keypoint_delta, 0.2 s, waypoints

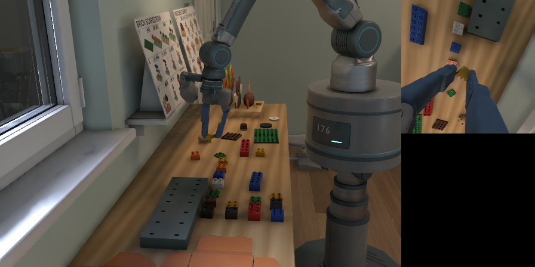R 3 434 1313, -13 99 1, -97 -13 19, 25. Base. Camera 569, -1 31 95, 100 4 0

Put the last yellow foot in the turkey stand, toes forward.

R520497550497500501509501508 B500500500
